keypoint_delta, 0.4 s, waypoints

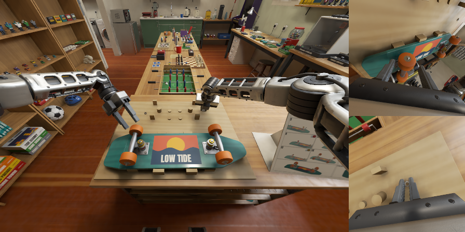R 171 450 508, 7 93 37, 98 0 -20, 12. L -182 363 323, 56 67 -48, 77 -64 -1, 63. Base. Head 0 45. Camera 472, 0 71 71, 100 0 0

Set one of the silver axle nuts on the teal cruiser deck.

R489468481503504489480503498 L500500500500500500500500501 B500500500 E499500
